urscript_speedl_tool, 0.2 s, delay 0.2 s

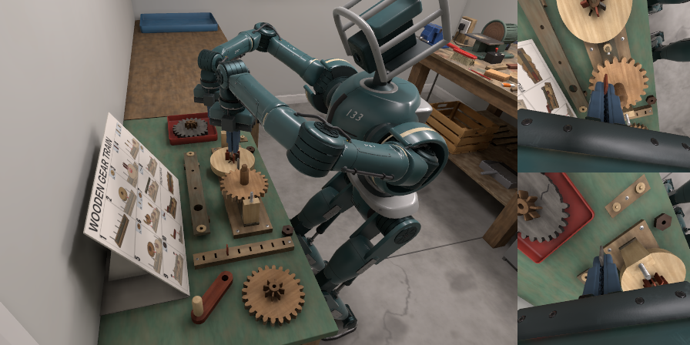R -133 571 980, 0 100 0, 99 0 -16, 3. L -48 508 730, 0 100 0, 96 0 -27, 3. Base. Camera 694, 3 63 77, 100 -4 0

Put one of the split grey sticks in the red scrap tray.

speedl(in_tool([0.098, -0.046, 0.061, 0.00, 0.02, -0.25]), a=5) # right
rq_move(255) # right
speedl(in_tool([0.140, -0.112, 0.106, -0.02, 0.04, 0.38]), a=5) # left
rq_move(255) # left
set_base([0.000, 0.000, 0.00])
